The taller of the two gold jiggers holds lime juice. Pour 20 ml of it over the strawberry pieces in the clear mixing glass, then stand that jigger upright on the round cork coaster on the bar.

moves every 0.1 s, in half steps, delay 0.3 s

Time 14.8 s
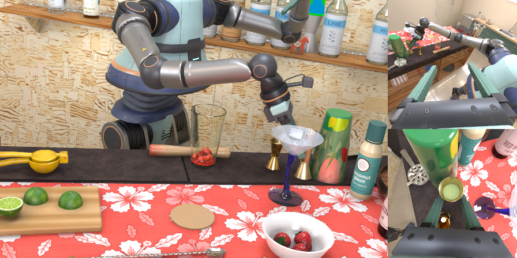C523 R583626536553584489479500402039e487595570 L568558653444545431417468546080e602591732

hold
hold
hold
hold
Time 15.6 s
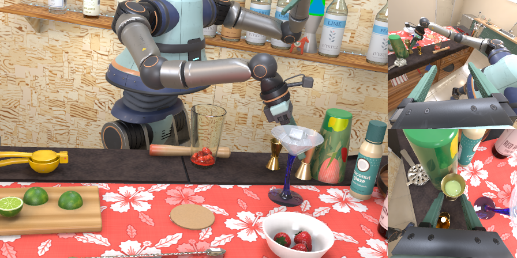C523 R583626536553584489479500402043e487595570 L568558653444545431417468546080e602591732

R514510501500486500500
R514510499500484500500
R512510499500486500500
R508510501500488500500
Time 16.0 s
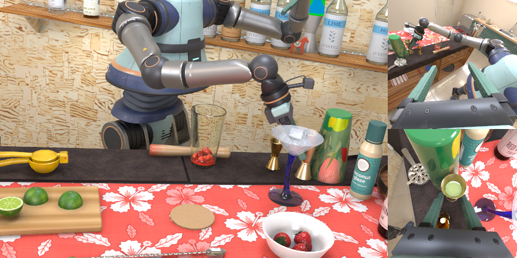C523 R584627536554584491483500401043e488595570 L568558653444545431417468546080e602591732

R504506500
hold
hold
R500500500500500500460
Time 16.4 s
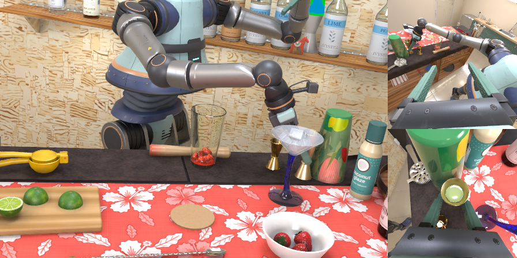C523 R587629536554584497493500400043e492594572 L568558653444545431417468546080e602591732

R500500500500500500460
R500500500500500500463
hold
hold
